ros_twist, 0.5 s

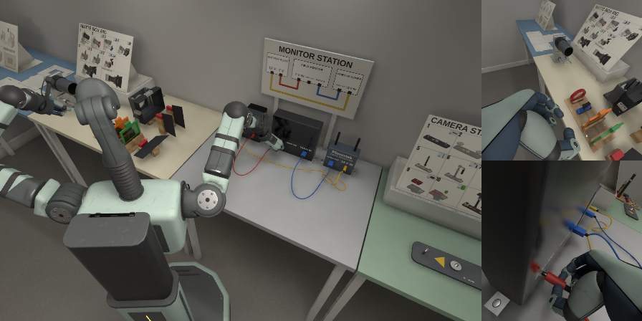R 538 -495 36, 42 -8 -90, -50 -85 -16, 1, tips 14 29 89, 16 47 91, 6 37 53, -8 36 47. L 472 333 315, 44 -60 -67, -54 -77 33, 11, tips 15 -23 91, 15 -56 92, 5 -37 62, -8 -33 56. Base. Camera -449 -289 955, 70 -3 -71, -3 -100 1

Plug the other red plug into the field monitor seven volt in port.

right_twist: {linear: {x: 0.012, y: -0.005, z: 0.002}, angular: {x: 0.00, y: 0.00, z: 0.00}}
right_gripper: {position: 0.000}
right_thumb: {thumb_x: 0.000, thumb_y: 0.002, thumb_z: -0.001}
right_index: {index_x: 0.000, index_y: -0.002, index_z: -0.002}
right_middle: {middle_x: 0.000, middle_y: 0.002, middle_z: -0.002}
right_ring: {ring_x: 0.000, ring_y: 0.000, ring_z: 0.000}
left_twist: {linear: {x: 0.000, y: 0.001, z: 0.000}, angular: {x: 0.00, y: 0.00, z: 0.00}}
left_gripper: {position: 0.011}
left_thumb: {thumb_x: 0.000, thumb_y: 0.000, thumb_z: 0.000}
left_index: {index_x: 0.000, index_y: 0.000, index_z: 0.000}
left_middle: {middle_x: 0.000, middle_y: 0.000, middle_z: 0.000}
left_ring: {ring_x: 0.000, ring_y: 0.000, ring_z: 0.000}
cmd_vel: {linear: {x: 0.000, y: 0.000}, angular: {z: 0.000}}
